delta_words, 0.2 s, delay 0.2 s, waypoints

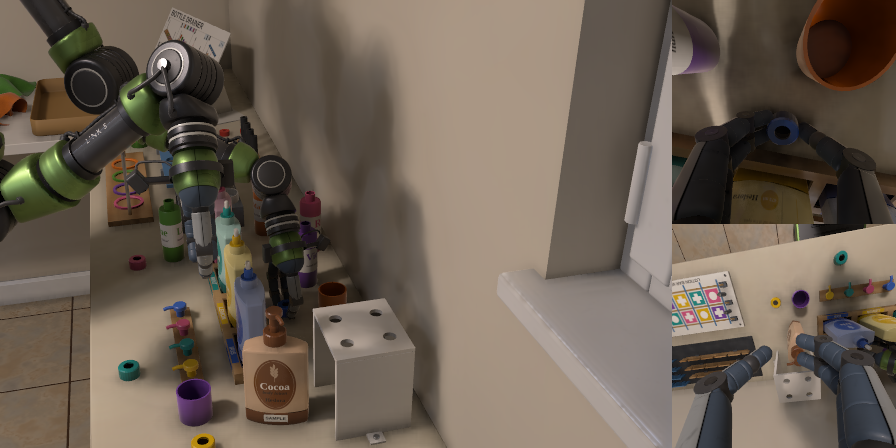R -170 511 908, 1 100 -1, -21 1 98, 26, tips 0 -22 146, 12 21 146, -12 21 147. L -87 794 1236, -1 100 2, 39 2 -92, 26, tips 0 22 145, 12 -21 147, -12 -21 147. Base. Camera 812, 0 45 89, 100 0 0

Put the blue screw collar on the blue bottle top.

R right 0 open 1t500500500i500500500m500502500 L up 17 tipaway 0 close 15t500490497i500506498m500509498 B500500500
